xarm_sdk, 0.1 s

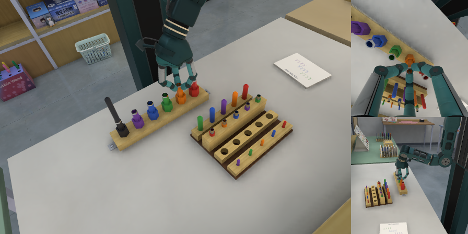R 324 -152 97, 0 1 -100, -4 100 1, 11, tips 0 -13 151, 11 7 152, -13 7 151. Camera 746 -412 546, -56 31 -77, 59 80 -11
arm.set_servo_cartesian([323.9, -152.3, 96.8, 179.6, 0.0, -177.5])
arm.set_gripper_position(62)
arm.move_thumb(0.0, -13.3, 151.4)
arm.move_index(11.4, 6.6, 151.5)
arm.move_middle(-12.6, 7.3, 151.4)

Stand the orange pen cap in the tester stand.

arm.set_servo_cartesian([323.4, -152.6, 90.3, 179.6, 0.0, -177.5])
arm.set_gripper_position(0)
arm.move_thumb(0.0, -4.2, 146.9)
arm.move_index(-1.4, -0.5, 144.3)
arm.move_middle(-0.5, -0.2, 144.8)
